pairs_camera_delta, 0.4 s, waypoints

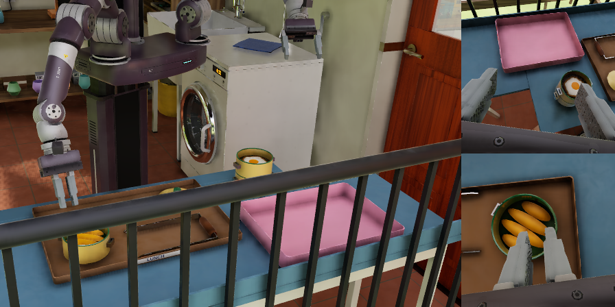R -401 120 1347, 21 98 1, -85 19 -49, 19. L 230 -316 1729, 6 91 -41, -100 4 -7, 94. Base. Camera 851, 6 -90 -43

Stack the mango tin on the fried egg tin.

R: position x=-20 y=+15 z=-10 rotation rx=-0.8 ry=+3.6 rz=+2.1 | L: position x=+0 y=+0 z=+0
